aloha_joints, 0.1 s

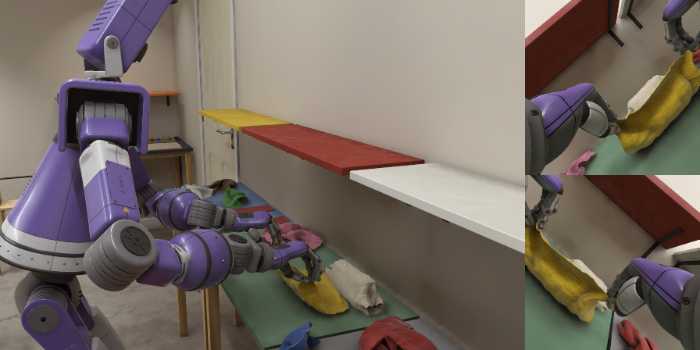R joints 11 56 -28 114 -33 -27 74, 471 -253 106, 59 0 -81, 78 26 57, 0, tips 15 41 122, 20 55 124, 4 55 124, -13 52 121. L joints 38 20 -66 108 -39 -63 64, 470 -28 108, 58 0 -81, -78 25 -57, 0, tips 15 -37 125, 22 -50 125, 4 -47 126, -12 -47 122. Torso joints 490. Base. Camera 17 -1287 605, 31 93 -22, 95 -32 -2
[0.665, 0.356, -1.147, 1.877, -0.684, -1.095, 1.111, 0.00, 0.015, -0.037, 0.125, 0.022, -0.050, 0.125, 0.004, -0.047, 0.126, -0.012, -0.047, 0.122, 0.197, 0.975, -0.496, 1.992, -0.571, -0.468, 1.295, 0.00, 0.015, 0.041, 0.122, 0.020, 0.055, 0.124, 0.004, 0.055, 0.124, -0.013, 0.052, 0.121, 0.490, 0.000, 0.000, 0.000]

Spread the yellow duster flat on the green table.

[0.632, 0.359, -1.150, 1.901, -0.639, -1.124, 1.086, 0.00, 0.016, -0.052, 0.121, 0.021, -0.042, 0.123, 0.004, -0.044, 0.124, -0.012, -0.048, 0.122, 0.165, 1.008, -0.515, 2.013, -0.531, -0.481, 1.288, 0.00, 0.016, 0.043, 0.121, 0.021, 0.053, 0.123, 0.004, 0.055, 0.124, -0.013, 0.052, 0.121, 0.490, 0.000, 0.000, 0.000]
